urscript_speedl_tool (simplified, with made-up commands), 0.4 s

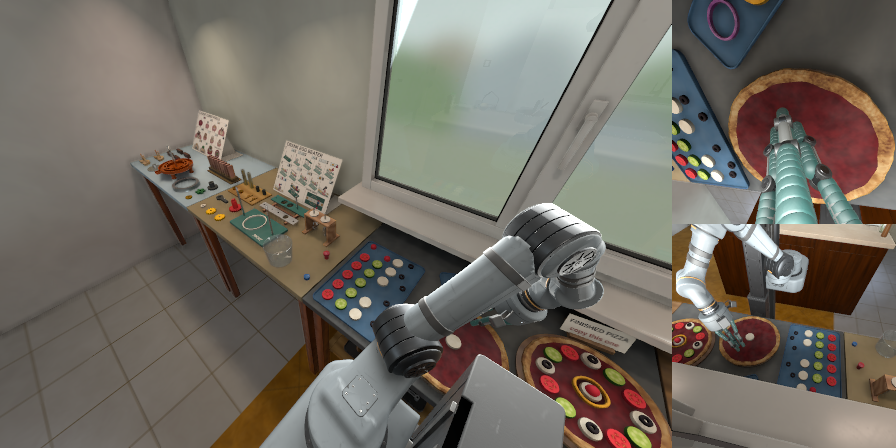R 416 689 401, -23 93 30, 94 29 -18, 18. Base. Camera 761, 0 63 78, 100 0 0

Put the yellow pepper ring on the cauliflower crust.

speedl(in_tool([0.076, 0.052, 0.007, 0.18, 0.33, 0.61]), a=5)
rq_move(219)
set_base([0.000, 0.000, 0.000])
